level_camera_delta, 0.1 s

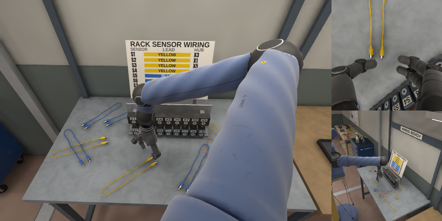R -84 798 526, 0 100 0, -59 1 81, 50, tips 0 -36 162, 15 36 167, -15 36 167. Base. Camera 853, 0 70 72, 100 0 0

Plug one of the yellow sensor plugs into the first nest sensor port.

R488505498500500500519t500488514i500507509m500507509
